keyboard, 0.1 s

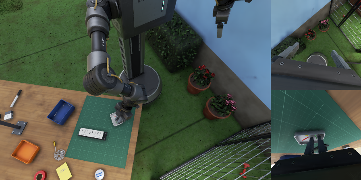R -135 864 227, -45 82 -35, 61 0 -79, 13. L 437 499 623, 41 91 7, -37 24 -90, 110. Base. Camera 883, -2 89 45, 100 3 0

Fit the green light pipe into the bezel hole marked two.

R> x13
